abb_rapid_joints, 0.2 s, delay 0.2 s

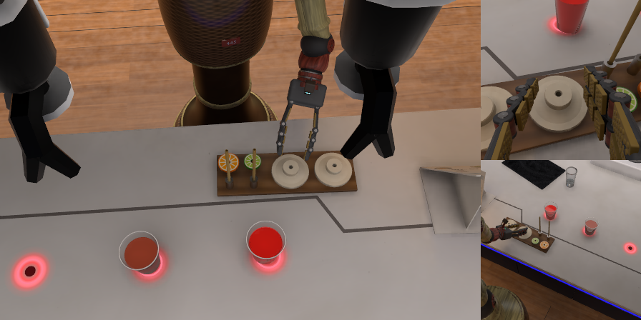R joints -23 3 89 64 -109 45 -34, 637 56 1014, 72 -42 -55, -44 -89 10, 58. Torso joints 426. Camera 1152 -217 2049, -45 11 -89, 27 96 -2
MoveAbsJ [-23.0,2.8,89.3,64.2,-109.4,45.0,-33.8], vmax, fine, tool0;
g_MoveTo 57.8;
Set_torso [426.5];

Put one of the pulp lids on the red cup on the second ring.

MoveAbsJ [-22.1,6.3,89.7,60.7,-111.2,44.9,-32.4], vmax, fine, tool0;
